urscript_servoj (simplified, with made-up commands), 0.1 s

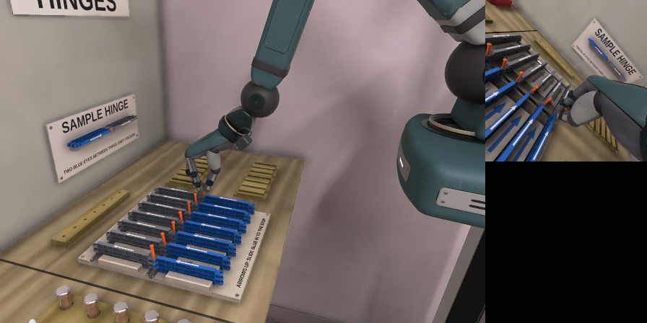R joints -9 37 127 -22 0, 533 87 63, 0 0 -100, 99 15 0, 0, tips 15 39 124, 23 49 125, 6 51 125. Torso joints 635. Base. Camera 215 647 414, 34 -85 -41, -92 -39 4
servoj([-0.1509, 0.6540, 2.2175, -0.3771, -0.0024])
rq_move(255)
set_thumb([0.015, 0.039, 0.124])
set_index([0.023, 0.049, 0.125])
set_middle([0.006, 0.051, 0.125])
set_torso([0.635])
set_base([0.000, 0.000, 0.0000])

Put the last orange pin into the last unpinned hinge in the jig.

servoj([-0.1470, 0.6637, 2.2141, -0.3837, -0.0054])
rq_move(254)
set_thumb([0.016, 0.040, 0.123])
set_base([0.000, 0.000, -0.0001])
